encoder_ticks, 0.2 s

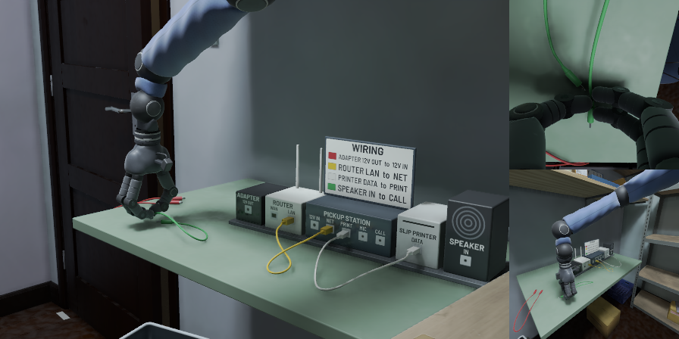R joints 80 10 -113 97 -63 -13 -8, 623 111 22, 0 6 -100, -100 -7 0, 0, tips 0 -14 159, 15 6 160, -15 9 160. Torso joints 913. Base. Camera -67 -1240 474, 58 78 -22, 80 -60 0
2955,2162,760,3156,1330,1897,1958,0,0,-14,159,15,6,160,-15,9,160,913,0,0,2048

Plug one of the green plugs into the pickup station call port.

2975,2176,784,3190,1301,1902,2055,0,0,-10,156,15,2,158,-15,4,158,913,0,0,2048
